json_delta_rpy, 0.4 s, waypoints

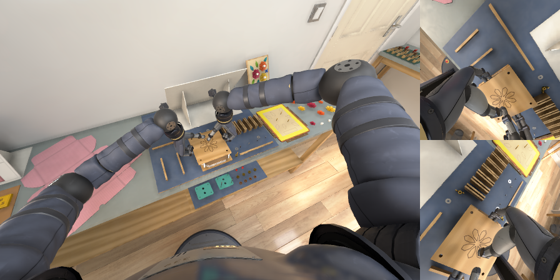R 541 -103 117, -13 47 -87, 23 -84 -49, 81, tips 15 -1 124, 24 95 126, 7 95 125, -10 40 66, -22 39 59. L 516 -3 128, 21 -76 -61, 17 -59 79, 80, tips 15 1 125, 24 -95 125, 6 -94 125, -10 -40 66, -21 -39 59. Base. Head -8 53. Camera 124 -12 680, 59 -8 -80, -13 -99 0

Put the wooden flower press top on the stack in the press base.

{"right": {"position": {"x": 1.7, "y": -7.5, "z": -7.4}, "rotation": {"roll": 0.8, "pitch": 0.2, "yaw": 0.3}, "grip": 0.68, "thumb": {"thumb_x": 0.1, "thumb_y": 0.1, "thumb_z": 0.0}, "index": {"index_x": -0.9, "index_y": -9.7, "index_z": 0.2}, "middle": {"middle_x": -1.0, "middle_y": -10.0, "middle_z": -1.0}, "ring": {"ring_x": 0.0, "ring_y": 0.1, "ring_z": -0.4}, "little": {"little_x": 0.8, "little_y": -0.5, "little_z": 0.3}}, "left": {"position": {"x": 4.0, "y": -20.2, "z": -5.9}, "rotation": {"roll": -1.4, "pitch": -0.5, "yaw": -0.1}, "grip": 0.69, "thumb": {"thumb_x": 0.1, "thumb_y": 0.0, "thumb_z": 0.0}, "index": {"index_x": -0.6, "index_y": 6.7, "index_z": 0.4}, "middle": {"middle_x": -0.2, "middle_y": 6.8, "middle_z": 0.2}, "ring": {"ring_x": -0.1, "ring_y": 0.1, "ring_z": -0.1}, "little": {"little_x": -0.5, "little_y": -0.1, "little_z": -0.7}}, "head": {"pan": 0.2, "tilt": 0.0}}
